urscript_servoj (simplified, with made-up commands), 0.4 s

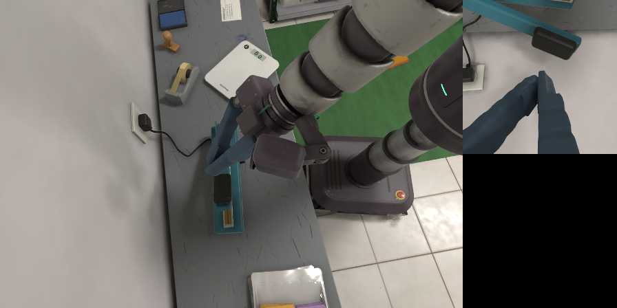R joints -17 15 -6 29 -14 -8 21, 663 276 282, 62 29 -73, -42 91 0, 0. Torso joints 398. Camera 590 423 775, 8 -33 -94, -100 -7 -6
servoj([-0.2975, 0.2663, -0.1126, 0.5000, -0.2529, -0.1477, 0.3606])
rq_move(255)
set_torso([0.398])

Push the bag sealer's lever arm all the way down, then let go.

servoj([-0.2886, 0.2711, -0.1286, 0.5055, -0.2377, -0.1700, 0.3642])
